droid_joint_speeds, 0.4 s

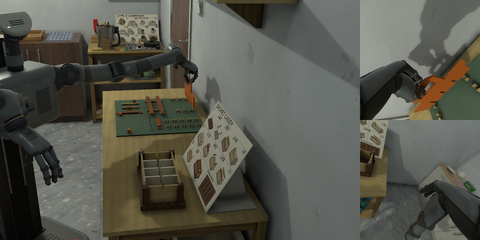R joints 25 65 5 124 62 -98 35, 535 -335 274, 0 0 -100, 100 0 0, 96, tips 17 -13 122, 29 106 123, 6 107 125, -18 107 121. L joints 18 77 20 39 43 -62 -16, 348 917 168, -21 26 -94, -77 -63 0, 1, tips 17 -38 123, 24 -55 124, 6 -55 124, -13 -42 57. Torso joints 540. Base. Camera 1363 -1011 879, -45 80 -40, 87 49 2

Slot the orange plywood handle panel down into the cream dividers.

[-0.01, 0.00, 0.00, 0.01, -0.01, 0.01, 0.00, 0.00, 0.000, 0.000, 0.000, 0.000, 0.000, 0.000, 0.000, 0.000, 0.000, 0.000, 0.000, 0.000, -0.63, -0.12, 0.78, 0.93, -0.02, -0.53, -0.02, 1.00, 0.000, 0.000, 0.000, 0.000, 0.000, 0.000, 0.000, 0.000, 0.000, 0.000, 0.000, 0.000, 0.004, 0.000, 0.000, 0.000]
